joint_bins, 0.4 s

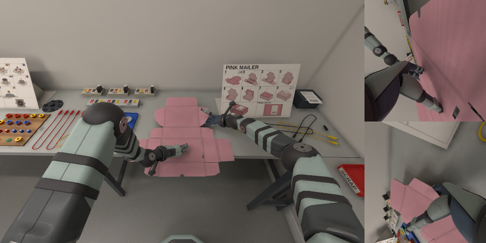R joints 76 28 76 50 6 -23 58, 717 -110 877, 47 88 9, 34 -8 -94, 81, tips 13 -10 103, 17 85 105, 3 90 105, -11 90 102. L joints 106 -8 -3 99 -48 36 -112, 539 28 809, 74 -5 -67, 3 100 -4, 81, tips 8 11 102, 14 -89 104, 3 -90 105, -11 -90 102. Torso joints 714. Base. Head 0 47. Camera 133 -1 1447, 68 0 -73, 0 -100 0

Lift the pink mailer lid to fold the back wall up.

128 128 128 128 128 128 128 255 128 128 128 128 124 128 128 128 128 128 128 128 128 128 128 128 128 128 128 255 131 127 128 130 128 128 128 128 128 128 128 128 128 128 128 128 128 128
